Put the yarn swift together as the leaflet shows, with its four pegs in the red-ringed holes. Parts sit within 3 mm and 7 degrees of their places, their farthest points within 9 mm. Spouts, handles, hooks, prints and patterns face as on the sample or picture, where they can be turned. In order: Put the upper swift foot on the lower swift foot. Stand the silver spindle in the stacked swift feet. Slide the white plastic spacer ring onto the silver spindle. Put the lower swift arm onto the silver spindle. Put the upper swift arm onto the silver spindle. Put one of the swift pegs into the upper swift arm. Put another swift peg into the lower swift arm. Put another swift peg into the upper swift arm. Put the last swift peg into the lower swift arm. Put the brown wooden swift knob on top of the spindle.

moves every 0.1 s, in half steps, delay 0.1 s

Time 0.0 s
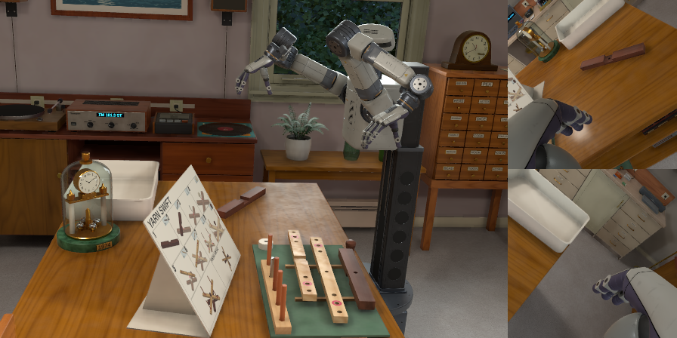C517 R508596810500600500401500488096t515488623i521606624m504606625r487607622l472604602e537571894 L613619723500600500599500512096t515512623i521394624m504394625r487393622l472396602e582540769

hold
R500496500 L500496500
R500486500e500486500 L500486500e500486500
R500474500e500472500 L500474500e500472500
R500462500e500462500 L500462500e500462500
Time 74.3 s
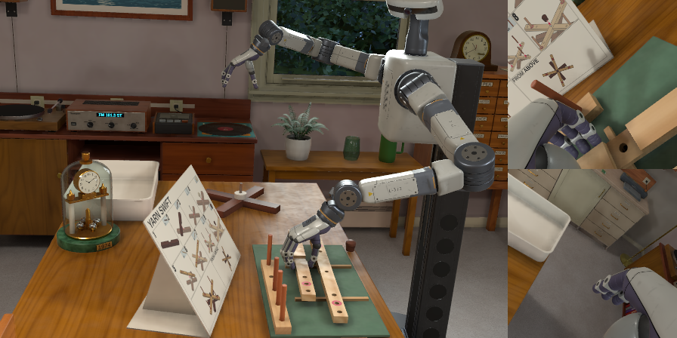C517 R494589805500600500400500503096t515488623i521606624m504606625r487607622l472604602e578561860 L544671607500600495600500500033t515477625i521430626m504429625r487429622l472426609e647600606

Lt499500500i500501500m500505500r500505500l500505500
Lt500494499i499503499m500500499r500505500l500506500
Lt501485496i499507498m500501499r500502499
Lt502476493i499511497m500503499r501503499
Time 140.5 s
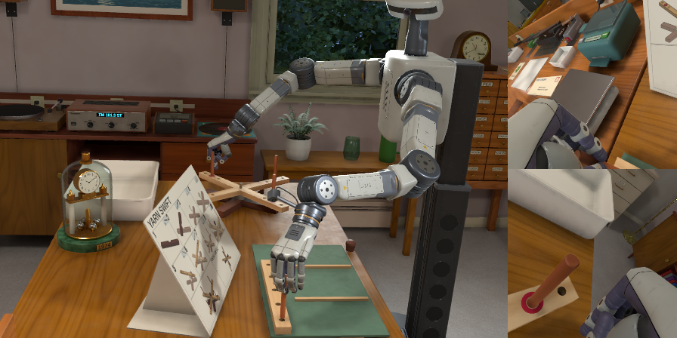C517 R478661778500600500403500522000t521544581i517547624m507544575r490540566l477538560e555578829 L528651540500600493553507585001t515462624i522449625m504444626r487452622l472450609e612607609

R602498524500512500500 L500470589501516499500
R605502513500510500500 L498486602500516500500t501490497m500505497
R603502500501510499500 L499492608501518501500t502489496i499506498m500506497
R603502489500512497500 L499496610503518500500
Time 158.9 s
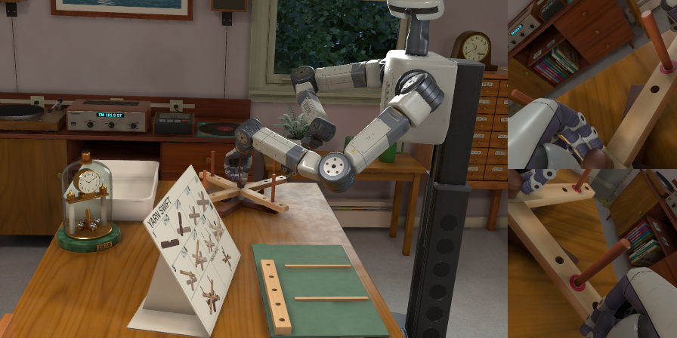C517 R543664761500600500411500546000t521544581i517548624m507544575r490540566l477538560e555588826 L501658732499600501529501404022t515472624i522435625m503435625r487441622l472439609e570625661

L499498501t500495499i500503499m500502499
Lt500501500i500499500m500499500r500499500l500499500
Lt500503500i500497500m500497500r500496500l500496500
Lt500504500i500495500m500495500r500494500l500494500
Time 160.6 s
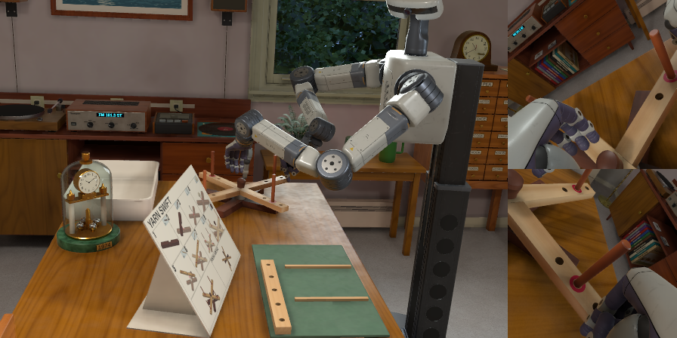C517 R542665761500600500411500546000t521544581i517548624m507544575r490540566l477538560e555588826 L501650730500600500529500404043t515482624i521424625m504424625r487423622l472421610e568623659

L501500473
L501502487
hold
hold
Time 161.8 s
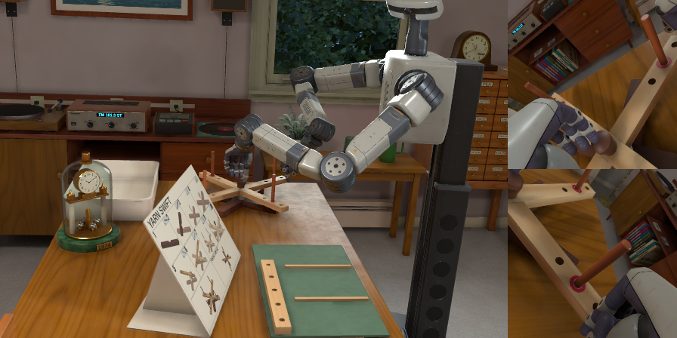C517 R542665761500600500411500546000t521544581i517548624m507544575r490540566l477538560e555588826 L501653724500600500529500404043t515483624i521424625m504424625r487423622l472421610e570624656

L499518496
L500524494
L500528494
L498532493
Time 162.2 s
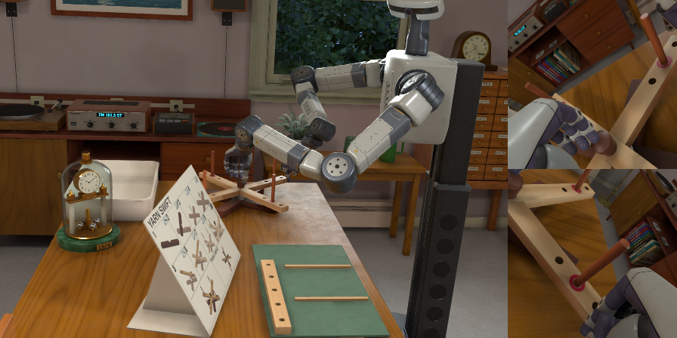C517 R543664761500600500411500546000t521544581i517548624m507544575r490540566l477538560e555588826 L501654725499600502529502404043t515483624i521424625m504424625r487423622l472421610e571624656

L498532493
L500532492i500501501
R496502499
Li500501502
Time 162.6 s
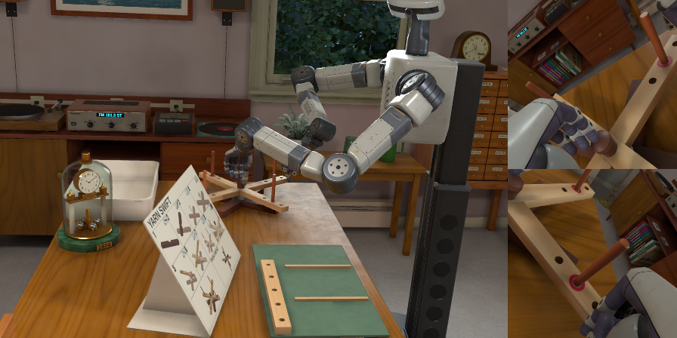C517 R543664761500600500411500546000t521544581i517548624m507544575r490540566l477538560e555588826 L501654725498600503529503404044t515483624i521423625m504424625r487423622l472421610e571625656

hold
hold
L498530490
L497528489
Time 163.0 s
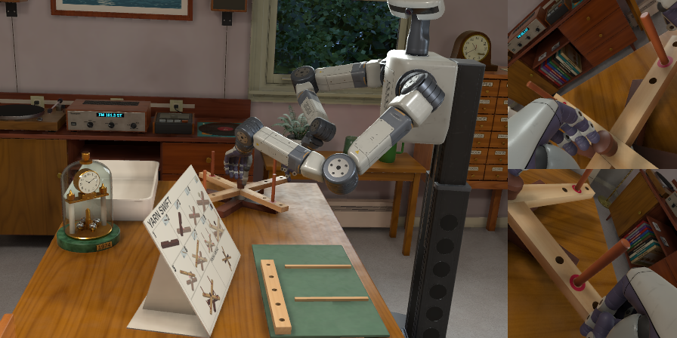C517 R543664761500600500411500546000t521544581i517548624m507544575r490540566l477538560e555588826 L500654724498600504529504404044t515483624i521424626m504424625r487423622l472421610e571625656

L498520490
L500514494
L497504497
L499496499i499502500
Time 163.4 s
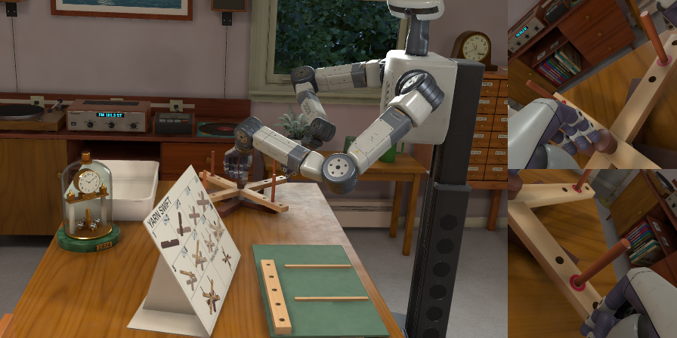C517 R543665761500600500411500546000t521544581i517548624m507544575r490540566l477538560e555588826 L500654724499600503529503404044t515483624i521423626m504424625r487423622l472421610e571624655

L499494499i499502499
hold
L500498500i500500499
hold
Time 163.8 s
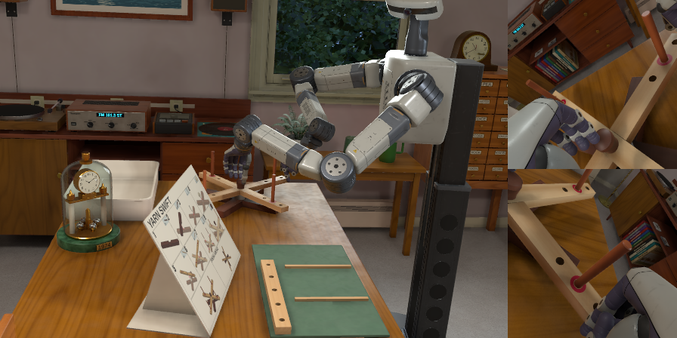C517 R542665761500600500411500546000t521544581i517548624m507544575r490540566l477538560e555588826 L500653723500600500529500404043t515483624i520425626m504424625r487423622l472421610e570624655

R500500500 Lt500505500i501493500m500494500r500494500l500495500
R501492501 L500490500t500507500i500492500m500493500r500493500
R506478506 L500478500l500495500
R513456513 L500456500m500497500l500497500
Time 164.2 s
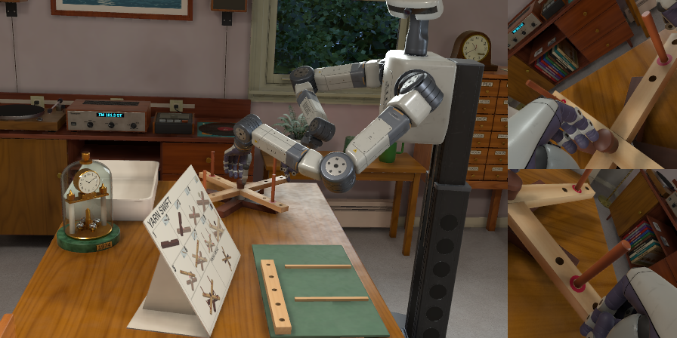C517 R543664761500600500411500546000t521544581i517548624m507544575r490540566l477538560e555587826 L500652723500600500529500404052t515486624i521419625m504420625r487419622l472417610e570623655

R523438520 L500436500i500499500
R533428529e505446530 L500416500
R539424538e506428531 L500408500
R539428538e512438534 L500412500
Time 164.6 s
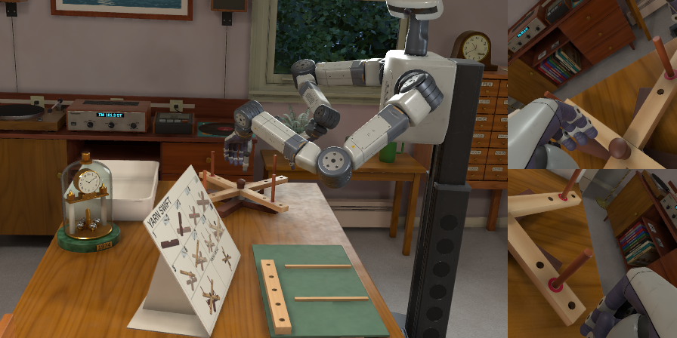C517 R548650766500600500411500546000t521544581i517548624m507544575r490540566l477538560e556575833 L500637723500600500529500404058t515490624i521417625m504417625r487416622l472414610e565617655

R536440532e513444527 L500428500e486478503
R526458522e507448515 L501448501e483478503
R514474514e504458507 L500470500
R506488506 L499486499
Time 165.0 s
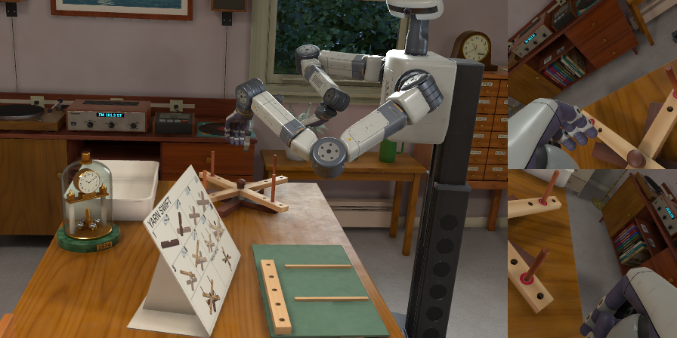C517 R555639772500600500411500546000t521544581i517548624m507544575r490540566l477538560e558567837 L500624724500600500529500404058t515490624i521417625m504417625r487416622l472414610e562613655

hold
L499500501
R500500500
Ri500501500
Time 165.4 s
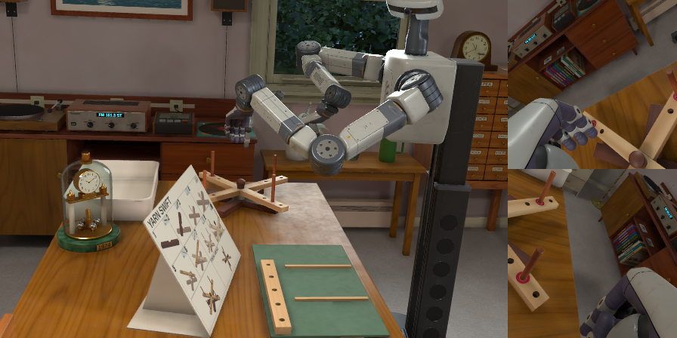C517 R555637773500600500411500546000t521544581i517548624m507544575r490540566l477538560e558564837 L500622723500600500529500404058t515490624i521417625m504417625r487416622l472414610e561611655

Rt500500508i499509503m499500504r500500501
Rt498492529i499527505m499504522r500498513l501499505
Rt495468542i500544503m498526543r499510539l501501527
Rt495449534i504548498m498551544r498547553l497525546
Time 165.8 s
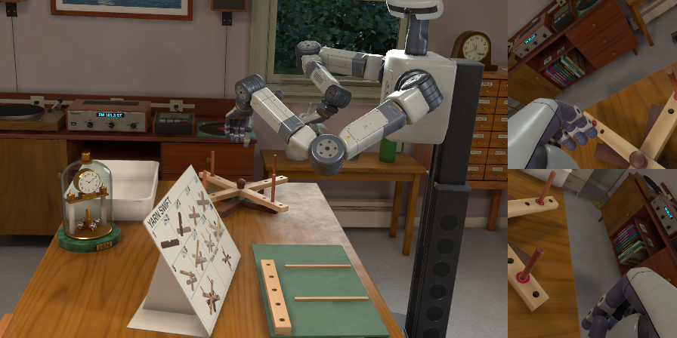C517 R555637773500600500411500546000t520542599i516563628m506544588r490538574l478537563e558564837 L500622723500600500529500404058t515490624i521417625m504417625r487416622l472414610e561611655

Rt497455516m497552528r498564540l493560538
Rt499472500m501534508r499556516l494560517
Rt499488497i502510497m501516500r500522501l498542497
Ri501507498m501509500r500510498l500514495
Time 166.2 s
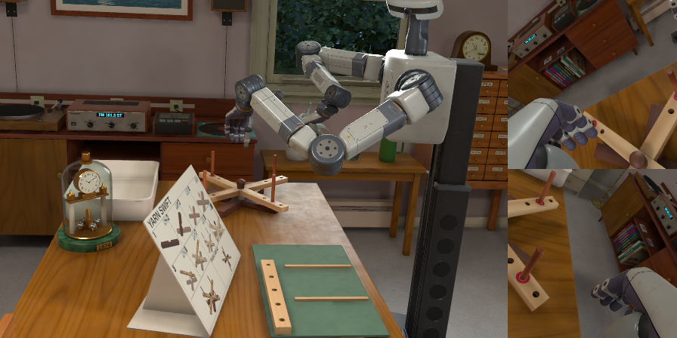C517 R555637773500600500411500546092t516492624i520599626m504599626r488601623l472594607e558564837 L500622723500600500529500404058t515490624i521417625m504417625r487416622l472414610e561611655

Rm500506500
Rt500499500r500505499l500503498
hold
hold
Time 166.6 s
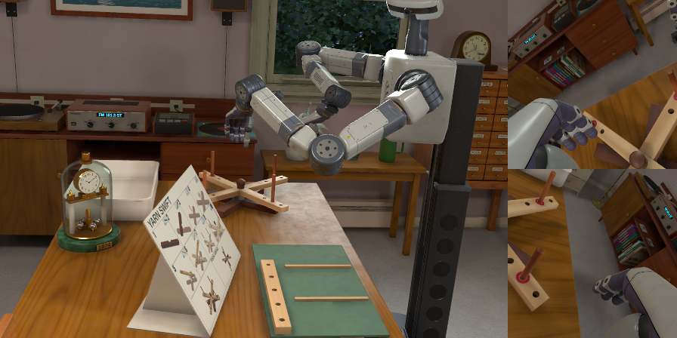C517 R555637773500600500411500546096t515487623i521605624m504606626r488607621l472603603e558564837 L500622723500600500529500404058t515490624i521417625m504417625r487416622l472414610e561611655

hold
hold
hold
hold
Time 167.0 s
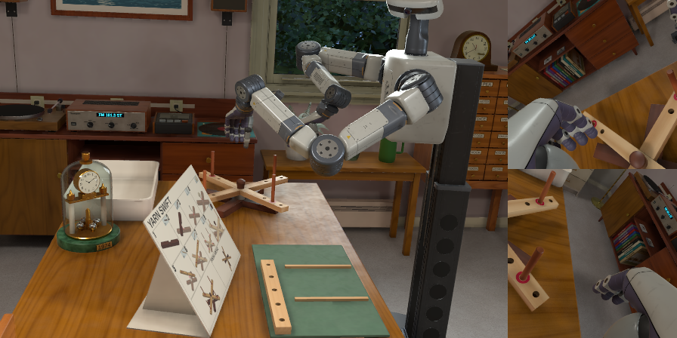C517 R555637773500600500411500546096t515488623i521606624m504606625r488607621l471604602e558564837 L500622723500600500529500404058t515490624i521417625m504417625r487416622l472414610e561611655

hold
hold
hold
hold
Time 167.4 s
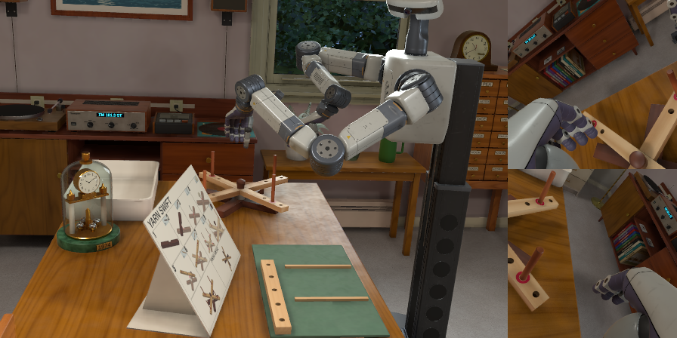C517 R555637773500600500411500546096t515488623i521606624m504606625r488607621l471604602e558564837 L500622723500600500529500404058t515490624i521417625m504417625r487416622l472414610e561611655

done
